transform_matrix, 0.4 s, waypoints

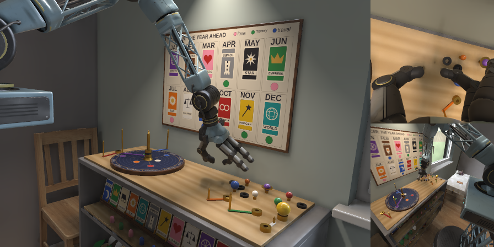R 766 -270 971, 34 -8 -94, 2 -100 9, 35, tips 0 -30 158, 30 125 157, 0 28 160, -30 125 156. Camera -181 -782 1301, 80 58 -16, 59 -80 5
matrix: 0.942 0.020 0.335 0.766 0.049 -0.996 -0.077 -0.270 0.332 0.089 -0.939 0.971; gripper: 0.035; thumb: 0.000 -0.030 0.158; index: 0.030 0.125 0.157; middle: 0.000 0.028 0.160; ring: -0.030 0.125 0.156

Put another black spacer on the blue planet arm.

matrix: 0.940 -0.042 0.338 0.787 -0.008 -0.995 -0.100 -0.326 0.340 0.091 -0.936 0.951; thumb: 0.000 -0.031 0.158; index: 0.030 0.125 0.156; middle: 0.000 0.029 0.160; ring: -0.030 0.126 0.156
